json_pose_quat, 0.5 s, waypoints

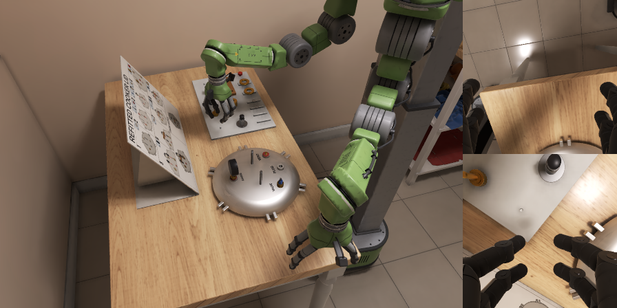R 525 -78 893, 0 0 -100, -71 71 0, 30, tips 18 -23 147, 18 23 146, -18 23 146, -18 -23 146. L 356 552 938, 0 -1 -100, 100 -8 0, 126, tips 18 74 147, 18 -74 147, -18 -74 147, -18 74 147. Base. Camera 613 937 1730, -8 -69 -72, -99 15 -3
{"right": {"position": [0.525, -0.078, 0.893], "rotation": [0.001, 0.384, -0.923, -0.001], "gripper": 0.030, "thumb": [0.018, -0.023, 0.147], "index": [0.018, 0.023, 0.146], "middle": [-0.018, 0.023, 0.146], "ring": [-0.018, -0.023, 0.146]}, "left": {"position": [0.356, 0.552, 0.938], "rotation": [0.002, 0.736, 0.677, -0.003], "gripper": 0.126, "thumb": [0.018, 0.074, 0.147], "index": [0.018, -0.074, 0.147], "middle": [-0.018, -0.074, 0.147], "ring": [-0.018, 0.074, 0.147]}, "base": [0.000, 0.000, 0.000]}

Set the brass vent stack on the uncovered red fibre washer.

{"right": {"position": [0.528, -0.175, 0.863], "rotation": [0.000, 0.730, -0.684, -0.002], "gripper": 0.031, "middle": [-0.018, 0.023, 0.147]}}
